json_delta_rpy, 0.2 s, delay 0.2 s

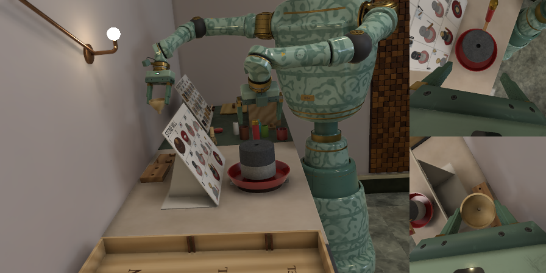R 550 -433 293, 42 15 -90, 34 -94 0, 71. L 528 42 270, -30 -29 -91, -70 71 1, 110. Base. Camera 1510 770 603, -67 -68 -30, -68 72 -10

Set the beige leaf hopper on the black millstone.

{"right": {"position": {"x": -10.6, "y": 34.4, "z": 16.9}, "rotation": {"roll": 0.0, "pitch": 0.1, "yaw": 0.7}, "grip": 0.59}}
